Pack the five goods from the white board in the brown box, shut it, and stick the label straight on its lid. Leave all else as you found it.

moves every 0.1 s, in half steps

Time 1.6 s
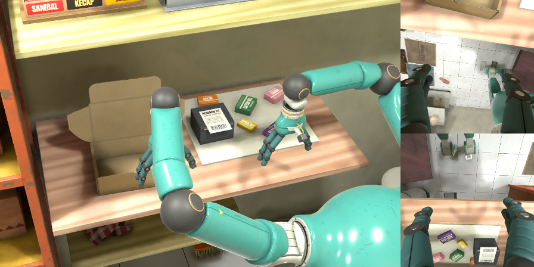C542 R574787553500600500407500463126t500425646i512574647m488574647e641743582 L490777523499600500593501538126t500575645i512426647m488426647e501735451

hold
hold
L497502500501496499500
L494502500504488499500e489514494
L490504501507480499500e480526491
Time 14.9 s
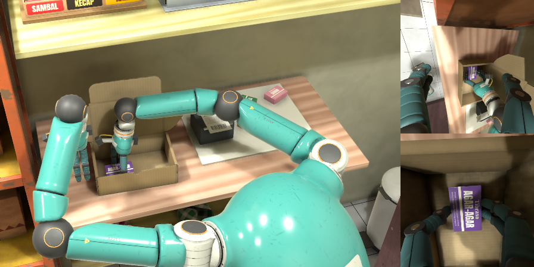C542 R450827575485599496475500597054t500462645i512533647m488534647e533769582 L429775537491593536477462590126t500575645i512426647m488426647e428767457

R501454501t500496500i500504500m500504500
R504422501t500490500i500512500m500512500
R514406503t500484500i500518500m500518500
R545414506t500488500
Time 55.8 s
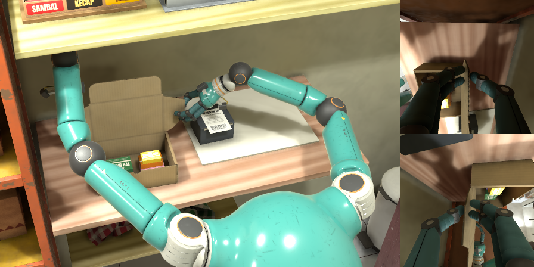C542 R498795606423563498511510401005t500488645i512512646m488509647e611780589 L417785586497599513476487596007t500512645i512488646m488488646e440761516

Rt500504500i500496500m500495500 Lt500496500i500504500m500504500
Rt500504500i500495500m500499500 Lt500496500i500505500m500505500
Rt500499500i500495500 Lt500496500i500505500m500505500
Rt500499500i500495500m500500499 Lt500501500i500501500m500501500
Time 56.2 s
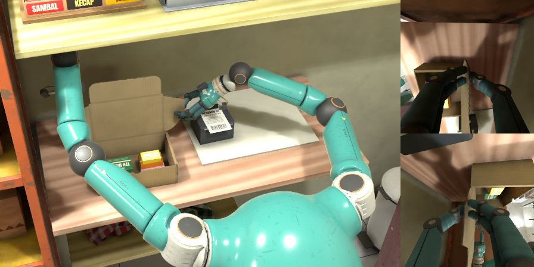C542 R498795606423563498511511401002t500489646i512508647m488508647e611780589 L418785586497599513476487596001t500510646i512492647m488492647e440761516

Rt500505498i500498499m500495498 Lt500494497i500504498m500504498
Rt500513495i500495497m500491497 Lt500488493i500509495m500509495
R500500500t500518491i500491494m500487494 Lt500483491i500512494m500512494
Rt500517491i500488494m500486494
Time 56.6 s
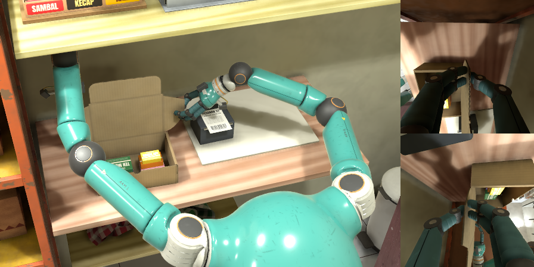C542 R498795606423563498511510401000t500492645i512507646m488507646e611780589 L417785586497599513476487596000t500508644i512493646m488493646e440761516

R500500497500506500500 L500498497500494500500t500485493
R503500492503520500500 L501498493499480501500
R503498486503530500500t500516492 L504498490500470500500e492494486
R502498482501536501500 L504500487500462500500e490492482
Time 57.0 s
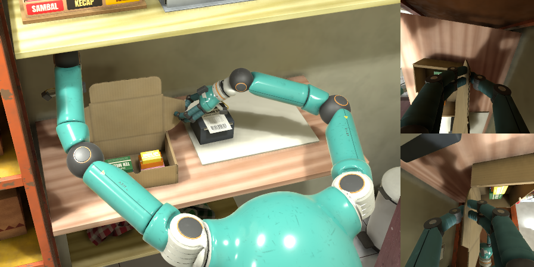C542 R498795604424563511495512401000t500492645i512507646m488507646e614777589 L418785585495599512460487591000t500508645i512493646m488493646e439761514

R500500477501542501500 L506500483499456499500e490488482
R499500473500544503500 L509500480499450496500e489492474
R497500469497546506500 L512500477500444494500e488488473
R495502466496548507500i500490496 L513504476501440493500
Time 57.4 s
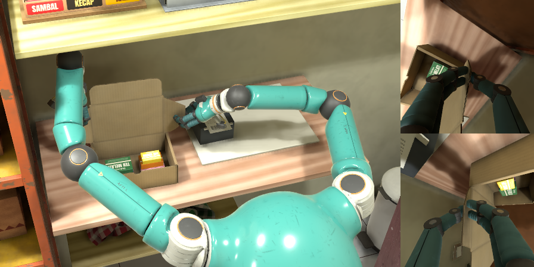C542 R498795599430561536462511408000t500491645i512506646m488507647e612772588 L420785580494599509428490568000t500508645i512495646m488491646e436759509

R492502466496546510500 L517504478503440492500i500508496m500514494
R488504467496544513500 L520504478504442490500
R485504467496544513500 L523506478506442489500
R481506466497544514500 L524508479509442492500
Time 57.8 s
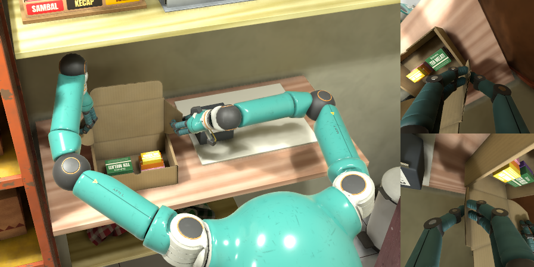C542 R496796592441557557433504426000t500492645i512506646m488507647e601772587 L425786575497599512405493530000t500508644i512495646m488492646e432760502

R478506466498542518500 L527508482510442493500
R475508469500540520500 L528510483513444493500
R473510473503538520500 L528512486513446493500
R472512474507536521500m500485493 L530512488514446492500
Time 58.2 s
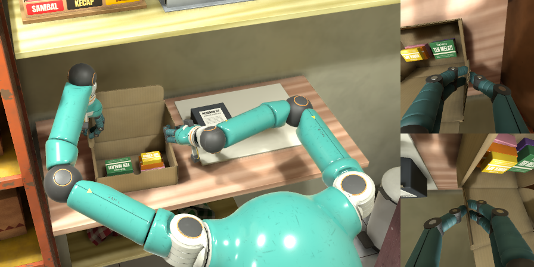C542 R491798586452547574414494449000t500492645i512506646m488507647e584774583 L431787572495598519401497488000t500508644i512494646m488492646e428761494

R472512477510534521500e423512467 L528514489517450492500
R475516480514532520500e430512465 L526516489521458493500
R480518483518524516500 L521520487524470496500
R489520483521512510500 L513522485524486499500
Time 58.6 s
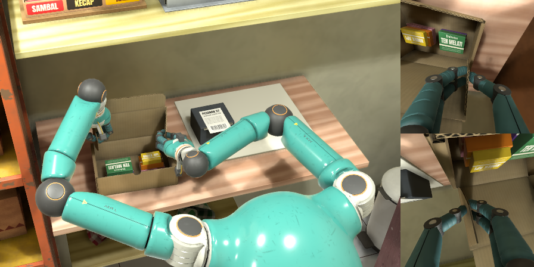C542 R487800583463532588407486466000t500492645i512507647m488506647e569777576 L436790569491594534408505462000t500508644i512493646m488493646e426762483

R497522486523504509500 L507524482524496502500
R500522489523500506500 L504524482524500504500
R500522492523498503500 L502524484523502506500
R501520493521496502500 L502524487521504507500
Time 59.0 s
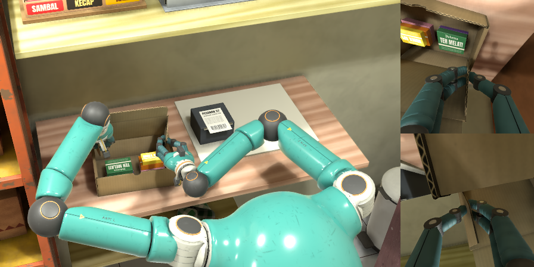C542 R488804581462514592408488464000t500492645i512507647m488507647e565781574 L437794565487586550408508462000t500508644i512493646m488493646e424762468

R506518494518492499500t500515493i500488494m500485492 L499522487517510509500
R510516499517484492500 L494518491510518513500
R510510502511484489500 L492514494506518514500
R504504501504492493500
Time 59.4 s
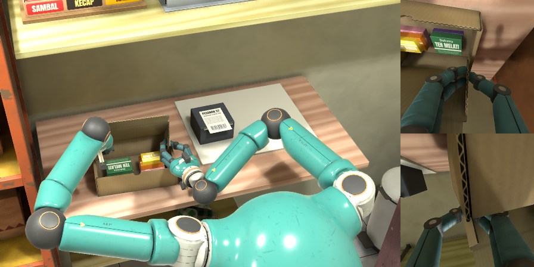C542 R490806580454506589411496454000t500492645i512507647m488507647e568780575 L436797563486581557404503472000t500508644i512493646m488493646e425761459

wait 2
R499502501
Rt500517491i500486492m500483490 Lt500489495i500508497m500509496
Rt500523486i500481489m500478487 L499502501t500496498i500503499m500503499
Rt500524486i500480489m500477487 Lt500501500i500499500m500499500
Ri500480489 L499500501t500502500i500498500m500498500
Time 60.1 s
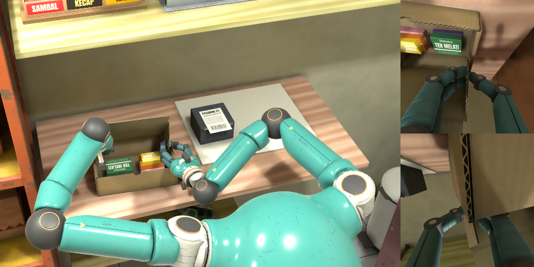C542 R489807580454506589411496454000t500493644i512507646m488506647e568780576 L436797563486581557404503473000t500509645i512492646m488493646e425761458

L499496499t500503500i500497500m500497500
Rm500477486 L500478480500508506500t500504500i500495500m500496500
L502458462498516510500t500513500i500487500m500487500
L505438451496524516500t500523499i500480500m500480500
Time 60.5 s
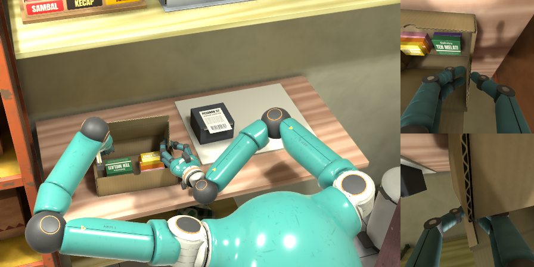C542 R489806580454506589411496454000t500493644i512507646m488506647e568780576 L437792558486581557402499478012t500516645i512487646m488487646e426760454

L509430449496532521500t500522500i500479501m500479501
L513432459495542530500t500513500m500485500
L517436475495548535500t500504500m500492500
L519438482494552537500i500497500
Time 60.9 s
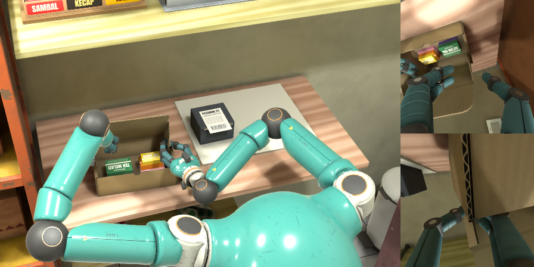C542 R489806580454506589411496454000t500493644i512507646m488506647e568780576 L440777549486580559403477508052t500536645i512467647m488467647e428758449

L519440485494552540500
L523440495498552538500
L527442510502552537500
L532448536512550535500
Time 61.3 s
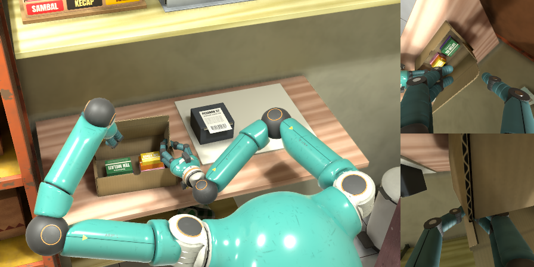C542 R489806580454506589411496454000t500493644i512507646m488506647e568780576 L445764548487577563425451544053t500536645i512466647m488466647e427757453

L538454558522550534500
L540458570525552531500
L539458571527550530500
L540460570525548529500e497500540
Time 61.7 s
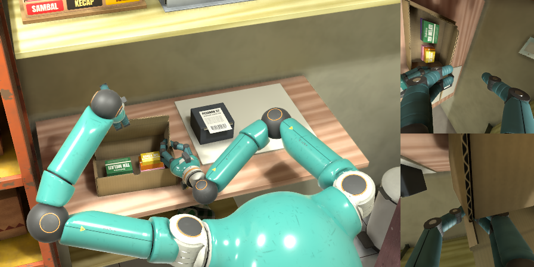C542 R489806580454506589411496454000t500493644i512507646m488506647e568780576 L454753563496562578461427556053t500536645i512466647m488466647e426758462

L542466565521544527500e500496545
L552486553508532517500
Rt500523487i500479488m500476485 L560510539493518507500
L558520525486508500500
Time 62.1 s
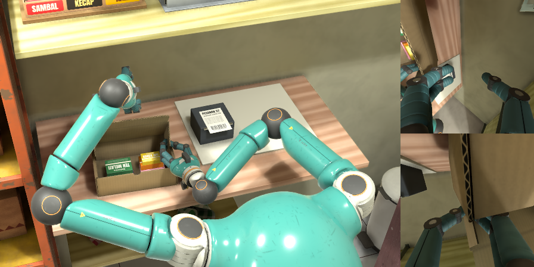C542 R489806580454507589411496454000t500493644i512507646m488506646e568780576 L466750575509558581485420559053t500536645i512466647m488466647e426757475

L547524510486502497500
L528530489
L514538469503500500500
L507542462507500501500
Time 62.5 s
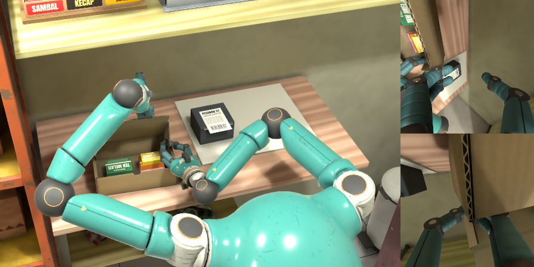C542 R489807580454507589411496454000t500493644i512507646m488506646e568780576 L473757573510562578485423562053t500536645i512466647m488466647e426757477

L506546466
L505558473503500500500
L503566480i500496500
L502564490499502499500i500495500
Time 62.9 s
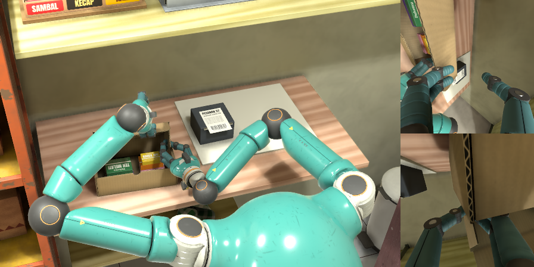C542 R489807580454507589411497454000t500493644i512507646m488506646e568780576 L475767566509560580485422561052t500536645i512467646m488466647e425759465

Rt500522488 L499556501496502499500
L496548513482500496500
L494544523468500493500i500496501
L493536530460500491500e501504578
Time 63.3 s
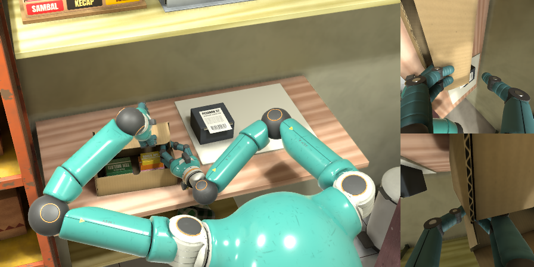C542 R489807580454507589411497454000t500493644i512507646m488506646e568780576 L474777567512570570483431571051t500536645i512469645m488466647e425760470

L493528532456500490500i500494502e506500584
L493522530452500488500i500493502e513502593
L494522528449500488500e520504598
L494524528446500488500i500494502
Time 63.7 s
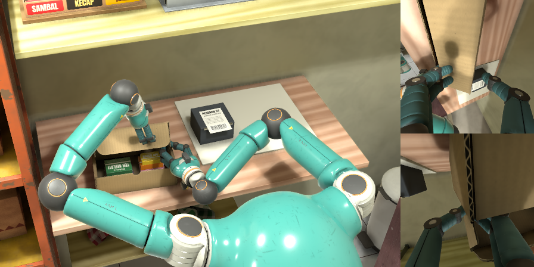C542 R489807580454507589411497454000t500493644i512507646m488506646e568780576 L473782572519589542478462590054t500536645i512464647m488466647e427760489

L494530528446500488500
L494536525448500490500i500499501
L496538521451500490500i500502500
L498528513470500493500i500504500
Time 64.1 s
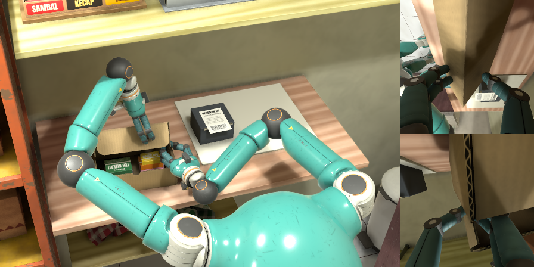C542 R489807580454507589411497454000t500493644i512507646m488506646e568780576 L472788576528596504477502597056t500536645i512460648m488465646e435762509

L499516504490500498500i500505500
Li500505500
L499504501i500505499
Rt500517492i500484491m500481489 Li500505499
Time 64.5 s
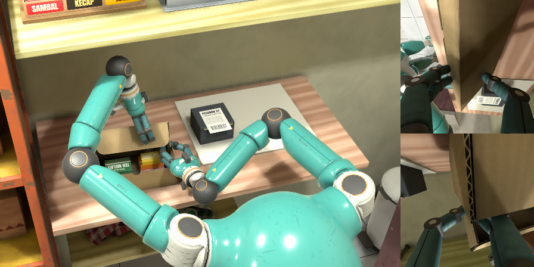C542 R489807580454507589411497454000t500493644i512507646m488506646e568780576 L472790577529596500477507597055t500536645i512463647m488465646e436763511

Rt500506498i500494498m500493497 Li500506499m500502500
R500500497t500499500i500501500m500501500
R500500497t500498500i500502500m500502500 Lt500498500i500503500m500502500
R500500494500496500500t500497499i500503499m500503499 Lt500494500i500505500m500504500
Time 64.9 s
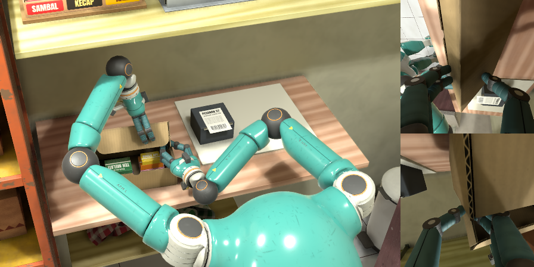C542 R490807580454507588411496454002t500489645i512508647m488508647e568780576 L472790577529596500477507597053t500535645i512464647m488466646e436763511

R504500482499486501500t500497499i500504499m500504499e513488507 Lt500491499i500507499m500506499
R507500468496474501500t500488499i500512500m500513500 Lt500494499i500506499m500505499
R512498455494466503500t500482500i500515501m500516501 Lt500497500i500504500m500503500
R517496449494462503500t500482500i500513501 Lt500499500i500502500m500501500
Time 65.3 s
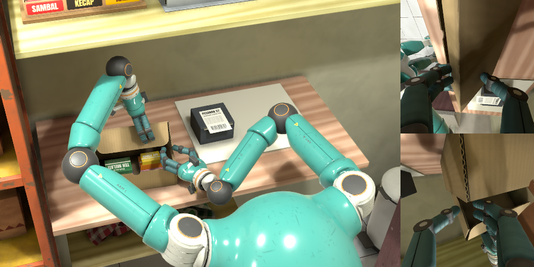C542 R491806571436508577423493437029t500475645i512520647m488521647e573778579 L472790577529596500477507597050t500533645i512465646m488467646e436763511

R530494462497462503500t500493500m500507500 Lt500501500i500501500
R544490482496462504500t500501500e587474532 L500504500501500501500i500501500m500501500
R564484505493466507500e623470537 L501512493511500503500i500501500m500499500
R575480519487474510500e641480530 L502522484521500504500
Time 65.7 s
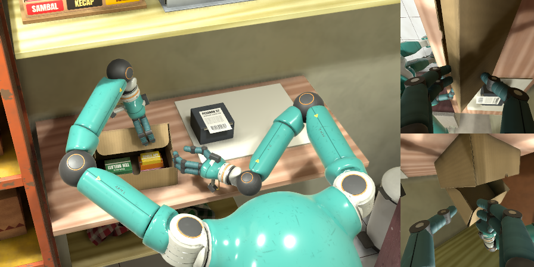C542 R502803568418508557443487419036t500472645i512525647m488525647e593773586 L472791576527596506477501597052t500534645i512464646m488466646e435763509

R558478527473498515500e597494517 L503528477528500506500t500501500i500501500
R532478530459522518500e528502503 L503530477531500506500i500502500m500502500
R517480531453534518500e496506501 L502532479528500506500t500499500i500503500
R515478533452536519500e492506500 L503528483528500506500t500497500m500503500
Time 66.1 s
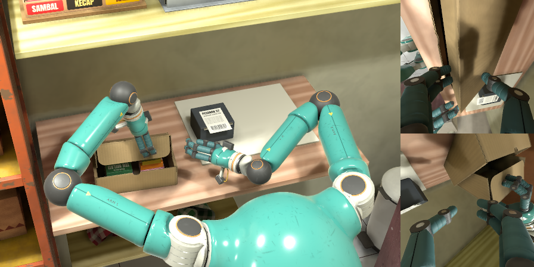C542 R510798575426516566435456438036t500473645i512526647m488525647e605772588 L473797571522594527478478595053t500535645i512464646m488466646e428765495

R517478534452538519500e487506498 L503526486525500506500t500496500i500504500m500503500
R518482533452538519500e487508498 L502524487521500504500
R518482533453538521500e492508500 L502522490520500503500t500497500i500503500
R524484533456538524500e499510501 L501524493518500504500t500498500i500502500m500501500
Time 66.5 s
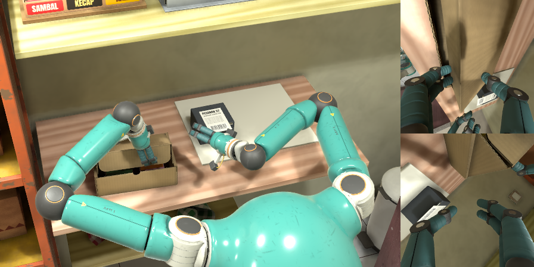C542 R515795582443532576432429479036t500473645i512526647m488525647e603774588 L474801569518589542478462590052t500535645i512464646m488466646e425766484

R531486531459538526500e504514501 L501522493518500504500t500499500i500501500
R538494530460540528500e508518503 L500522494517500503500
R544498527463540531500e511510500 L500514497510500502500t500500499m500500499
R548502526466542534500e521484499 L500508500i500501500m500501500
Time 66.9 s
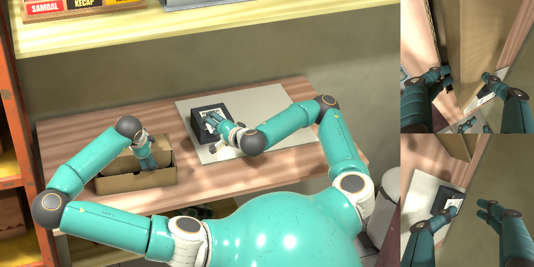C542 R524794588458544579450416521036t500473645i512526647m488525647e605777588 L474804568516585550479453586054t500536645i512464646m488466646e424766477

R549506525470542535500e531462497 Lt500498500i500502500
R548512523474540534500e534456495 Lt500494500i500504500m500504500
R538540519486532528500e525490500
R524566516500520523500e508532503 Li500505500
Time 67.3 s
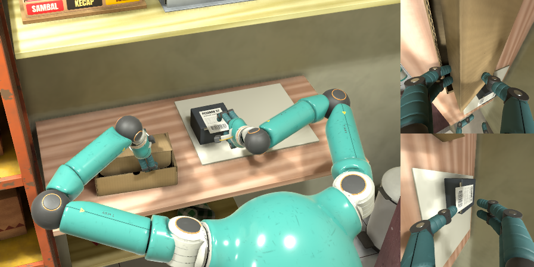C542 R534800593469547583480412543036t500473645i512526647m488525647e612771588 L474804568516585550479453586053t500535645i512464646m488466646e424766477

R511572509508510517500e500548506
R503558503511502509500
R497532500508500503500 Lt500497500i500503500m500503500
R497510500 Lt500498500i500502500m500502500
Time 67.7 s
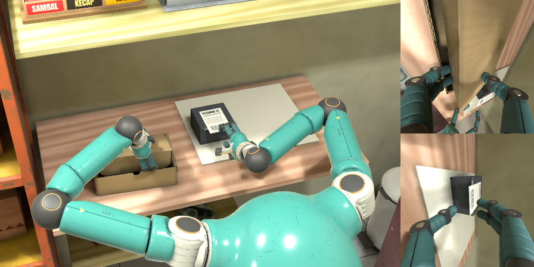C542 R534810594469540586487408537036t500473645i512526647m488525647e611779589 L474804568516585551479453586052t500534645i512464647m488466647e424766477

Lt500499500m500501500
Li500501500
R499502504t500503501i500495500m500496500 L499502501497500500500t500499500m500501500
R493508524t500504501i500494500m500495500 L500504500487500496500i500501500m500501500
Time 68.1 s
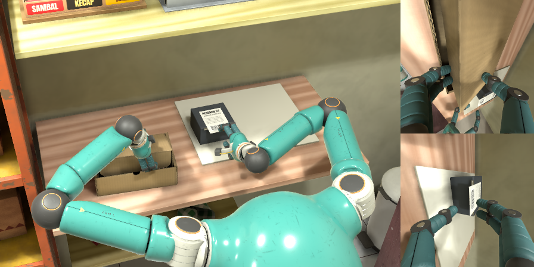C542 R534810595469540586487408537033t500474646i512524647m488524647e611780589 L474804568517586549479454587054t500536646i512463647m488466647e424766477

R488512545500502500500t500505500i500494500m500495500 L500506497475500494500t500501500i500499500m500499500
R485512551t500506500i500494500m500495500 L500506497465500493500t500501500i500499500m500498500
R485508545t500506500i500494500m500495500e507496499 L501506499460500491500t500501500i500499500
R493504527t500505500i500494500m500495500 L501506499459500490500
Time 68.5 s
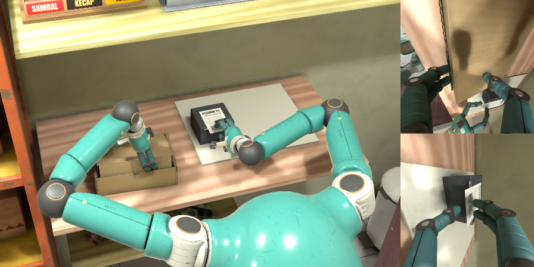C542 R531812605470540587487408538019t500481646i512516647m488518647e613781589 L474805566522594526477479595058t500538645i512461647m488463647e425767486

R497500508t500506500i500494500m500495500 L501506499458500491500i500501500
Rt500506500i500494500m500495500 L501510499458502491500i500502500
Rt500506500i500494500m500495500 L500514500459502493500
Rt500506500i500494500m500495500 L500518500465500493500t500498500
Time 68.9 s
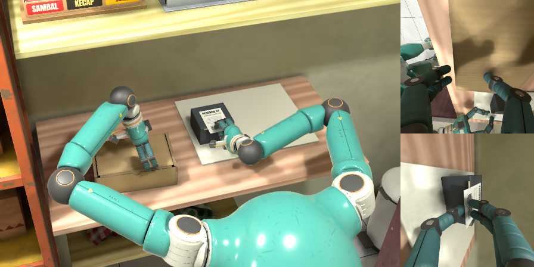C542 R531812605469540587487408538006t500488646i512510647m488512647e614780589 L475807566529596498477509597060t500540646i512462647m488463647e428769499

Rt500506500i500494500m500495500 L501518501472500494500
Rt500506500i500499499m500495500 L500512500483500497500t500497500
Ri500499499m500495500
Rt500502498i500495498m500499499
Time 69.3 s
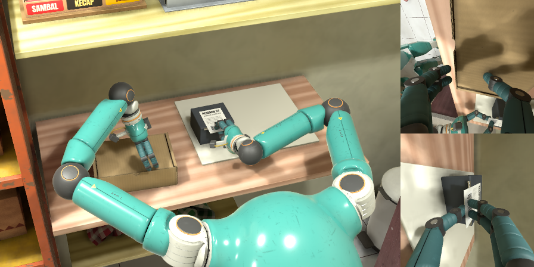C542 R531812605469540587487408538000t500492646i512509647m488508647e614780589 L475807566531595491477517596059t500539645i512463647m488463647e430770504

Rt500505497i500492497m500497498
Rt500508496i500490497m500494497 Lt500497501
Rt500509496
hold
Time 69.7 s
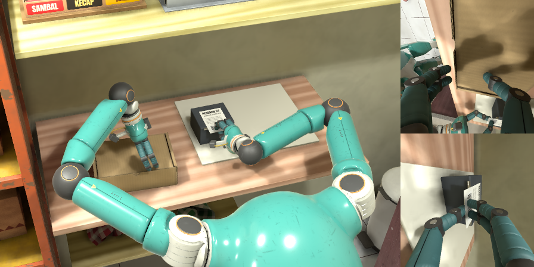C542 R531812605469540587487408537000t500492645i512507647m488508646e614780589 L475807566531595491477517596058t500538646i512463647m488463647e430770504

Ri500491496
Lt500497500
hold
R500498500 L501508496
R500484500 L500490497t500497500e504490501
R500466500 L494470500499500501500
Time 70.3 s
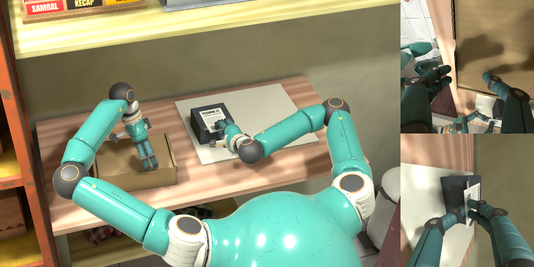C542 R531811605469540586487408538000t500493645i512507647m488507646e614779589 L475807566531595490477518596056t500537646i512463647m488463647e431769504

R500446500 L476456507511500509500t500501500
R497434497500498500500 L457460511521498516500t500502500
R486434491500488500500m500494497 L443466514528498520500
R470448487500476500500e518468496 L435474516534498523500
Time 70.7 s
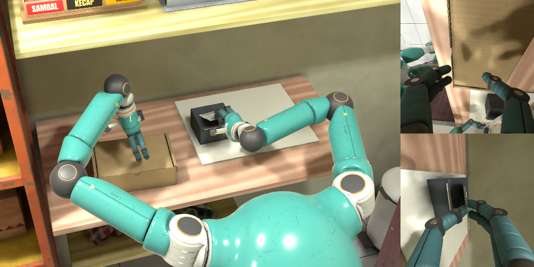C542 R529798604466540585486408537000t500494645i512506647m488507646e615773588 L466798568520598504475502597057t500537646i512463647m488463647e430765500

R451472478501458501500e523482495 L433476518537498526500t500501500
R435490471503444503500e534504498 L433476518537498526500
R431498470503438506500e537514498 L433476518537498526500
R428502472501436504500e531516497 L436480518534498526500
